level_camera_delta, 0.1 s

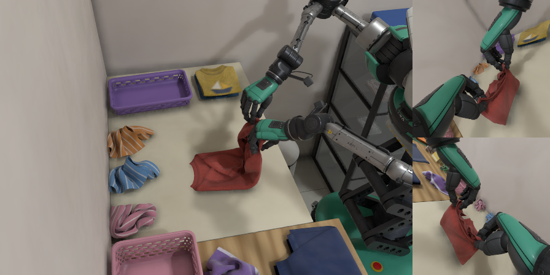R 150 834 945, -19 97 -14, -76 -24 -60, 1, tips 15 36 126, 20 53 126, 4 52 126, -13 47 122, -28 49 109. L 161 834 827, -22 97 10, 84 24 -48, 0, tips 16 -40 123, 21 -56 125, 4 -55 125, -13 -51 121, -27 -53 109. Base. Camera 1772, 0 69 72, 100 0 0

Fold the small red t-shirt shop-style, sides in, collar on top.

R489496498507501491499t502523491i500488495m501493497l500500500 L488497500495502491499t501487495i499508497m500503499r500499500l500500500 B500500500
